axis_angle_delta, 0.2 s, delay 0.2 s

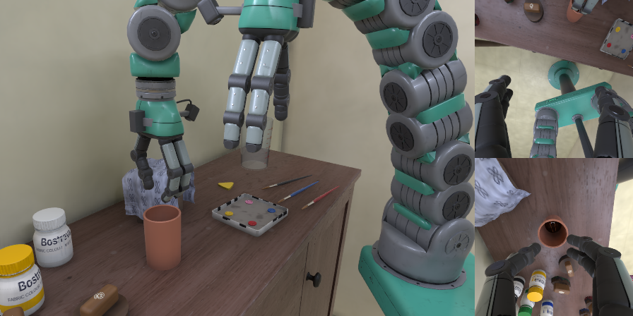R 587 -128 1069, 0 0 -100, -76 65 0, 40, tips 0 -29 145, 12 28 147, -12 28 147. L 436 12 1218, 0 0 -100, -40 -92 0, 126, tips 0 75 145, 12 -74 147, -12 -74 147. Camera 488 391 1302, -5 -94 -33, -100 4 4

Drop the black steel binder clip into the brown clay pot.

right position: 0.0 0.0 6.1; rotation: -0.24 0.97 0.06 0.2; gripper: 4.0; thumb: 0.0 0.0 0.0; index: 0.0 0.1 0.0; middle: 0.0 0.0 0.0
left position: 0.0 0.0 0.0; rotation: -0.36 -0.89 -0.27 0.1
